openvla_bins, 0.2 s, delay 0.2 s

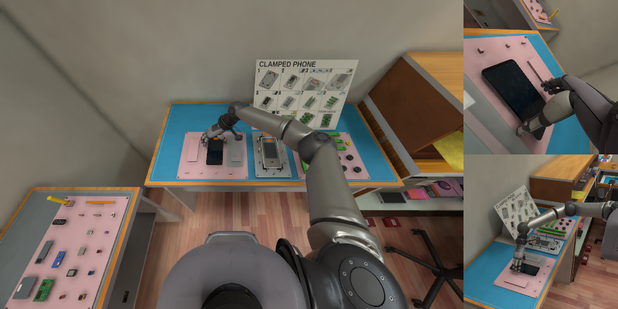R -75 -50 701, 0 51 86, -99 9 -5, 81, tips 13 -11 103, 17 89 104, 3 90 106, -10 90 102. Base. Head 0 59. Camera 604, 0 -51 -86

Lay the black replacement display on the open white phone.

128 131 133 128 128 128 253 128 128 128 128 128 128 128 128 128 128 128 128 128 128 128 128 128
